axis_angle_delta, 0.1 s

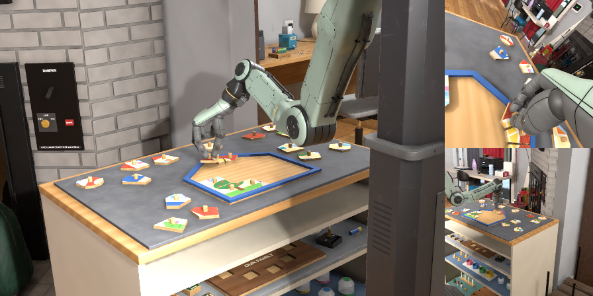R 663 28 55, 0 0 -100, 66 75 0, 3, tips 19 45 149, 31 67 150, 8 66 150, -13 48 76. Base. Camera -801 851 615, 82 -48 -31, -52 -85 -5

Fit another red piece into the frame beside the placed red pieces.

position: 0.0 0.1 -0.2; rotation: -0.55 -0.63 -0.55 0.1; gripper: 0.0; thumb: 0.0 0.3 -0.1; index: 0.0 -0.2 0.0; middle: 0.0 -0.1 0.0; ring: 0.0 0.0 0.0
base: 0.0 0.0 0.0
